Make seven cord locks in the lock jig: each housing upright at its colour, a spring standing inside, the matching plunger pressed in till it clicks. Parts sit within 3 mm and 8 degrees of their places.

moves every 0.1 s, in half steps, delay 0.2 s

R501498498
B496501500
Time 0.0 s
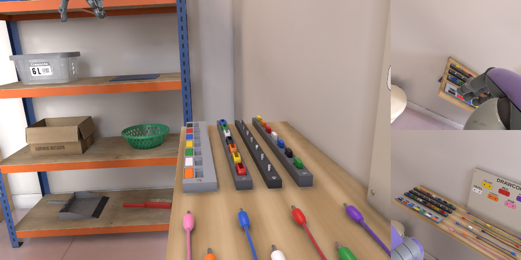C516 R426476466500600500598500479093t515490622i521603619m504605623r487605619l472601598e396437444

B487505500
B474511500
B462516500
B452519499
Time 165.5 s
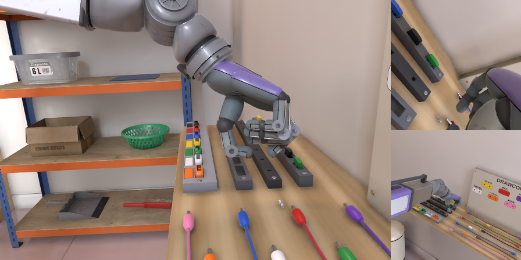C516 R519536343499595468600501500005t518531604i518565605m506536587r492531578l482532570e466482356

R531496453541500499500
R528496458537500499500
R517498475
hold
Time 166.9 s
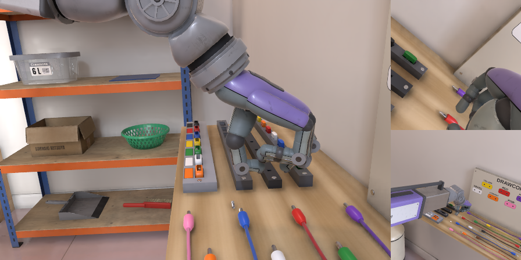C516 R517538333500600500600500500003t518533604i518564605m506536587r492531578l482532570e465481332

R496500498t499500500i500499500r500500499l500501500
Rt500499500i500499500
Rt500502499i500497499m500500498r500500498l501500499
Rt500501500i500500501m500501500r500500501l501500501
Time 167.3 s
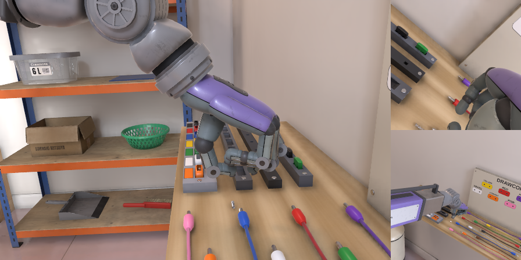C516 R510538334500600500600500501000t518534604i518561604m506536587r491531578l482532570e458482333

Rt500503499i500498499m500500499r500500499l501500500
R493506510t500500501i500501501m500500501r500500501l500500501
R483518527500502500500m500500501
R482526534500504500500i500501500
R489528521
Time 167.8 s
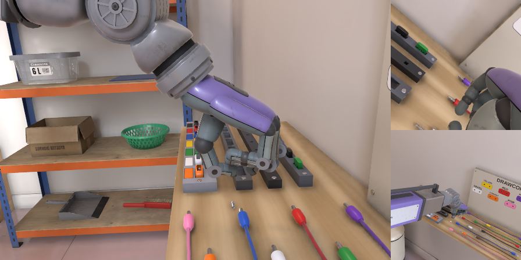C516 R510539334500600500600500500000t517536603i519560604m506536586r491531578l482532570e458482333

R495528506
R498526499
R499518497
R499510497
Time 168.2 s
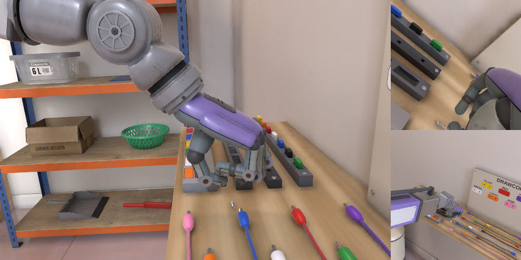C516 R508544339500600500600500499000t517535604i519561604m506536587r491531578l482532570e456487337

hold
hold
hold
R498500499
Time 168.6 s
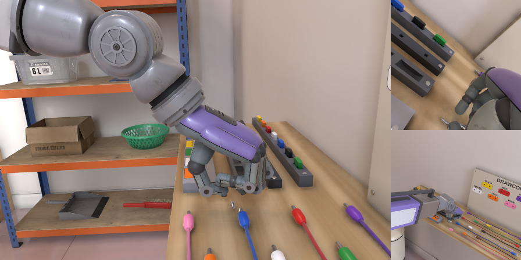C516 R508547339500600500600500499000t517535604i519561604m506536587r491531578l482532570e456489337

R498504499
R498510499
R498510499
R498510499
R498510499
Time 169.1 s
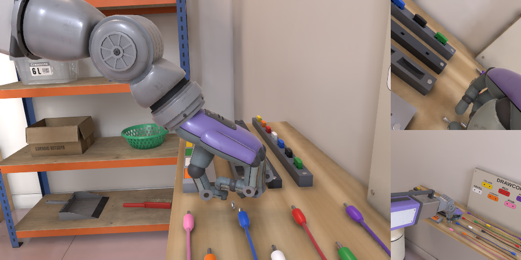C516 R508548339500600500600500499000t517535604i519561604m506536587r491531578l482532570e456490337

R498510499
R498508499
R498504499
R498502499
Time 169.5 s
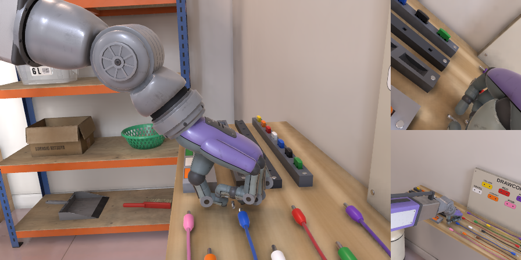C516 R508551339500600500600500499000t517535604i519561604m506536587r491531578l482532570e456492337

R498502499
R498504499
hold
R498498499
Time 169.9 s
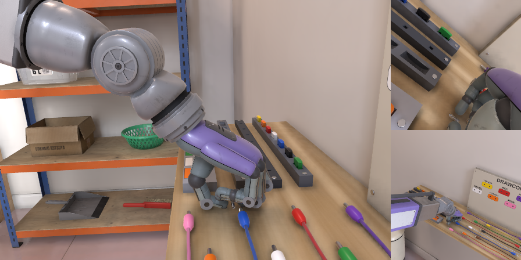C516 R508552339500600500600500499000t517535604i519561604m506536587r491531578l482532570e457493337

Ri500500501
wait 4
Rt500502500i500498500
Rt500505500i500495499
hold
Ri501495499
Rt500502500i501496499
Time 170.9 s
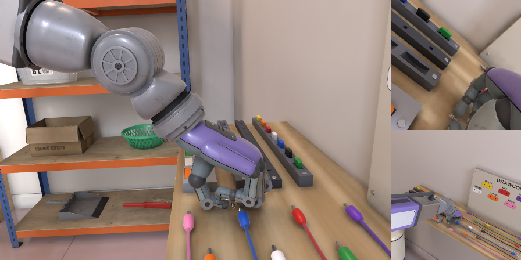C516 R508552339500600500600500499000t517536604i519559604m506536587r491531578l482532570e457493337

hold
R499500497t500502500
Rt500499499i500499499r500500499
R498502499t500500498i500498498m500499497r500499496l501500498
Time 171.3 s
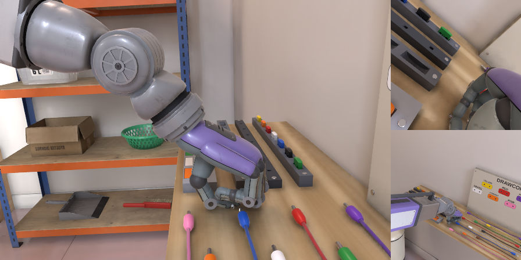C516 R508552339500600500600500499000t517540604i520554603m506536587r491531578l482532570e457493337

Ri500497498m500498496l501499497
Ri500498499m500498496r500499496l501499496
Rt501501500m500498496r500499496l501500497
Rm500499496r500499496l501500497
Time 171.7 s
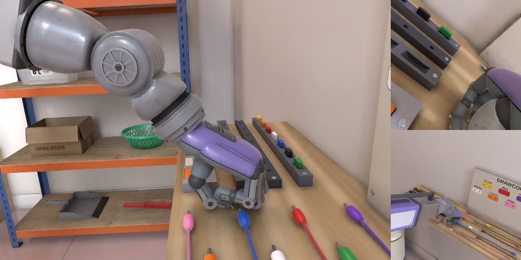C516 R508552339500600500600500499000t517539603i520553602m506535585r491531576l482532568e457493337

Rr500499496
hold
hold
R498492499
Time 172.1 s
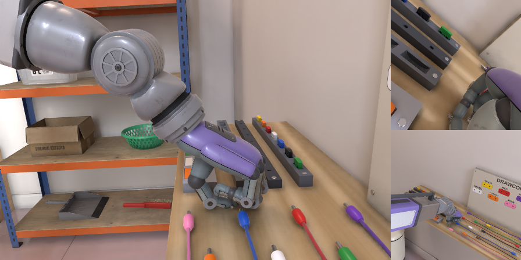C516 R508552339500600500600500499000t518539603i520552602m507534580r492530572l482531564e457493337

R498484499
R498478499t500502499m500500499r500500498
R498476499i500498499
R499474497
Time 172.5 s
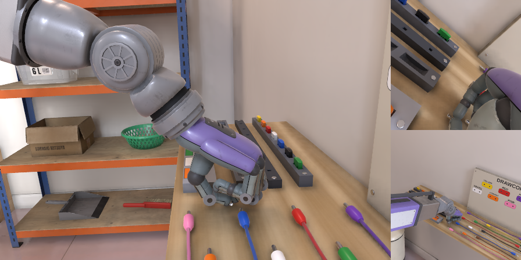C516 R508550339500600500600500499000t518539604i520552602m507534580r492529571l482531564e456492337

R501470498
R498466499
R498464499
R498474499
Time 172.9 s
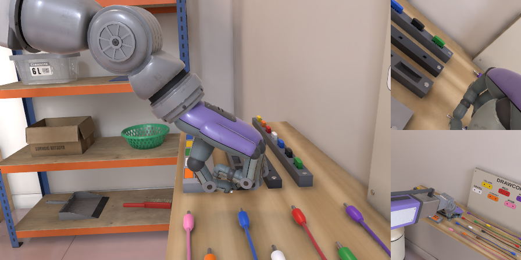C516 R508545339500600500600500499000t518539604i520552602m507534579r492529571l482531564e456488337

hold
R498498499
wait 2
R498482499
R498470499498498499500
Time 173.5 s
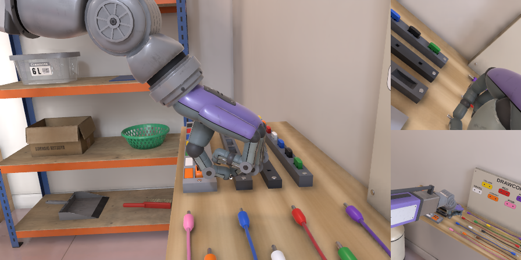C516 R508541339500600500600500499000t518539604i520552602m507534579r492529571l482531564e456484337

R497472505487492495500
R495484509475486492500
R494492512468484488500
R493496514466484487500
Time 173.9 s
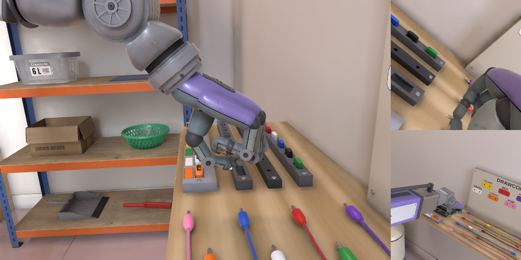C516 R508537339501600497600499501000t518539604i520552602m507534579r492529571l482531564e455481338

R493496514466482487500
R493496514465482489500
R493496514465482489500
R493496514466482487500
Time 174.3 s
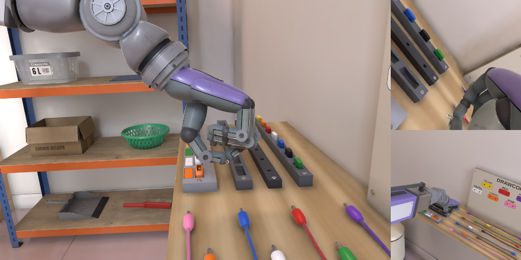C516 R507537341509597478599493511000t518539604i520552602m507534579r492529571l482531564e450482346

R493496514466482487500
R493496514468482488500
R492498516467482490500
R491496513465482489500
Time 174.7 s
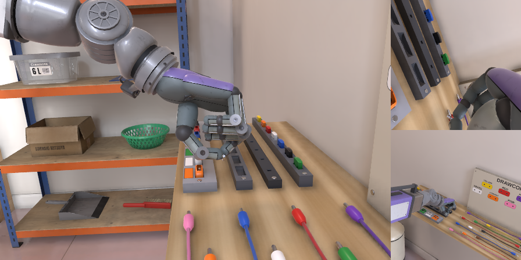C516 R506535343523587456596489527000t518539604i520552602m507534579r492529571l482531564e445485353

R491498513466482487500
R491498513466484487500
R492498516466482487500
R493498514465482489500
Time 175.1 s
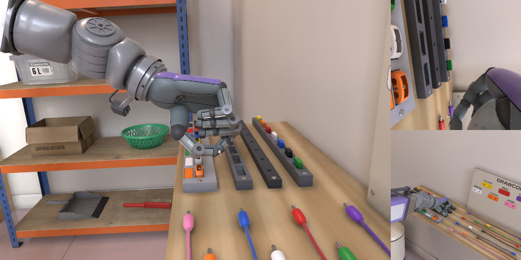C516 R506535345534575443591489540000t518539604i520552602m507534579r492529571l482531564e440489358

R491498513465482489500
R491498513466482487500
R491498513466482487500
R493500514466482487500
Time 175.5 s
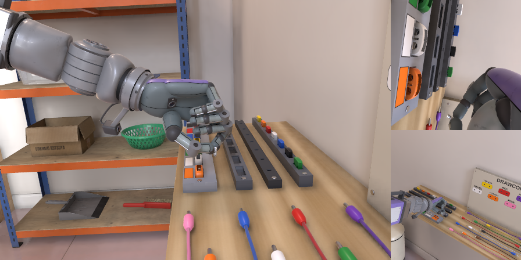C516 R504534349548554432584493554000t518539604i520552602m507534579r492529571l482531564e435495362

R491500513465482489500
R492502511467482490500
R495512506479488493500
R498524504
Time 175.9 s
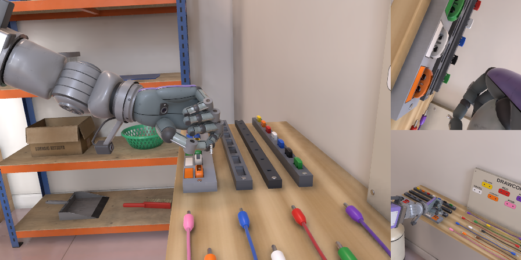C516 R503533352561534428576499565000t518539604i520552602m507534579r492529571l482531564e431501364

R498532499
R499532497
R499520497
R499508497
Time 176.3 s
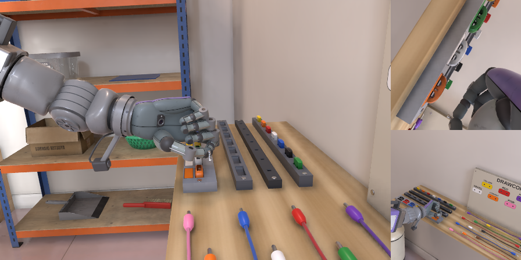C516 R503537353566525429573504568000t518539604i520552602m507534579r492529571l482531564e430507364

hold
hold
R498500499
R498506499
R498510499
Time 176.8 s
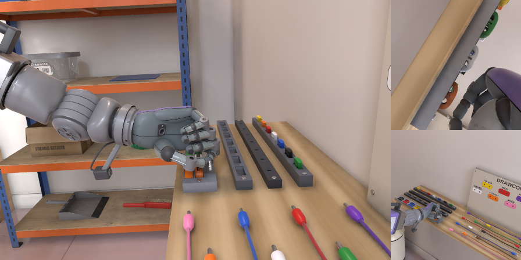C516 R503540353566525429573504568000t518539604i520552602m507534579r492529571l482531564e430509364

R499510497
R499508497
R499506497
R498506499
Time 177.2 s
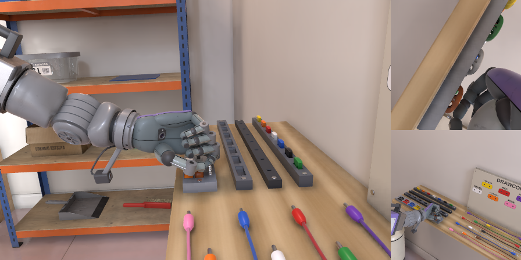C516 R503542353566525429573504568000t518539604i520552602m507534579r492529571l482531564e430511364

R498506499
hold
hold
hold
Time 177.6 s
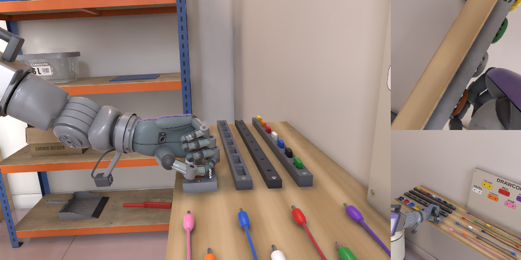C516 R503544353566525429573504568000t518539604i520552602m507534579r492529571l482531564e430512364

Rr500500499
Rt500501500i500499500
Rt500499500i500501500r499500500
Rr499500500
Rt500496500i499506501m500501503r500501503l500500502
Rt500493500i499509502
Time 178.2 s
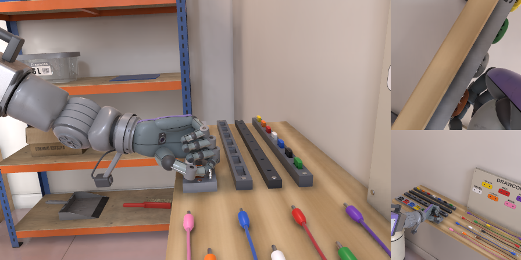C516 R503544353566525429573504568000t518539604i520552602m507534579r492530571l482531564e430512364

Rt500495500m500501503r500501503l500501502
Rt500498500m500501503r500501503l500501502
Rt500501500i499502501m500501503l500501502
Rm500501503r500501503l500501505
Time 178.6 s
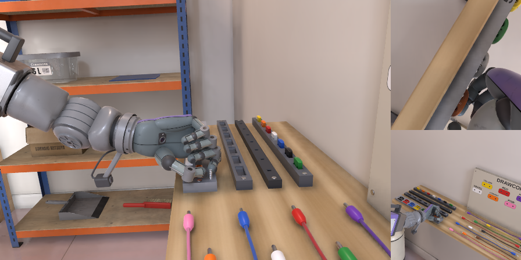C516 R503544353566525429573504568000t518533604i519560603m507535582r492530574l482531565e430512364

R499496497m500501503
R499488497
R499480497
R498470499
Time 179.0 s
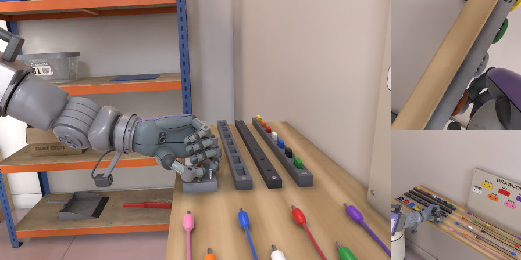C516 R503543353566525429573504568000t518534604i518562604m507536585r492532578l482532570e430512364

R498466499
R500466500
R499472497503502499500
R500482496512508504500
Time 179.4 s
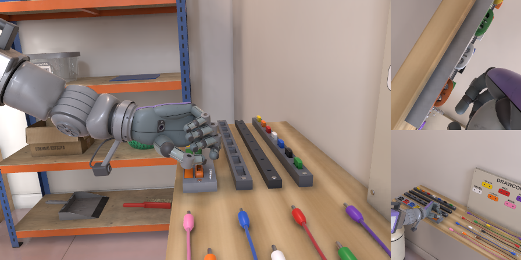C516 R503538353566525429573504568000t518534604i518562604m507536586r492532578l482532570e430508364

R499492493523514508500
R502500492533518510500
R500500491535520511500
R500500491535520511500
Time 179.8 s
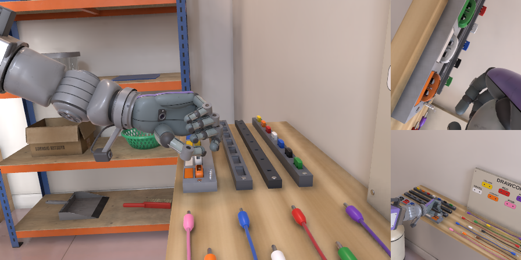C516 R503535352561532428576501565000t518534604i518562604m507536586r492532578l482532570e430503365

R500500491535520511500
R500500491535520511500
R500500491535520511500
R500500491535520511500
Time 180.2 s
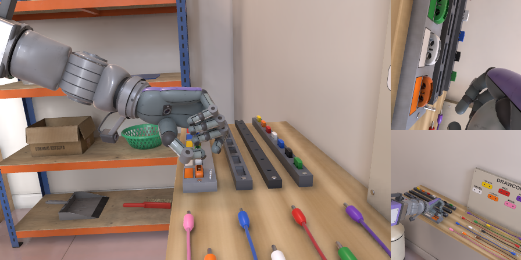C516 R503537350547556431585492552000t518534604i518562604m507536586r492532578l482532570e434498364

R500500491536520512500
R500500491536520512500
R500500491535520511500
R499500493535520511500
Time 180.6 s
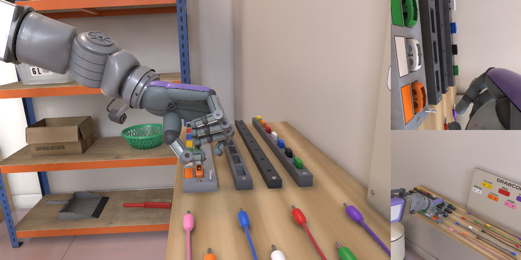C516 R503538349533574441592489537000t518534604i518562604m507536586r492532578l482532570e438492362

R499502493535520511500
R500500491535520511500
R500500491534518513500
R498500490534518513500
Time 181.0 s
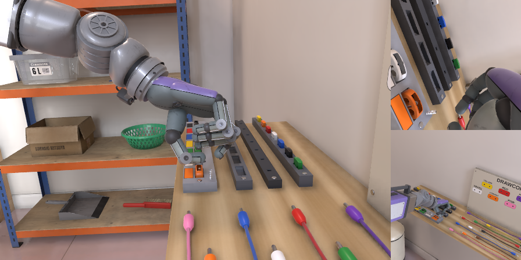C516 R502539349519588457597490522000t518534604i518562604m507536586r492532578l482532570e442488359

R498500490535520511500
R499502493535520511500
R500502491535520511500
R500500491535520511500
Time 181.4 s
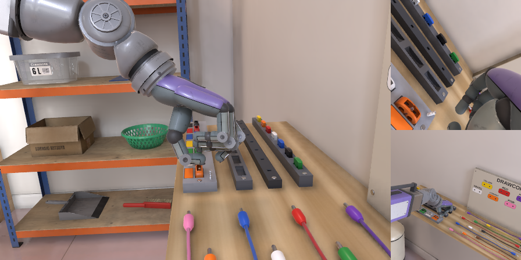C516 R502540348507597477600495507000t518534604i518562604m507536586r492532578l482532570e447484353

R498500490533518510500
R498504495521512507500
R499508497
R498506499
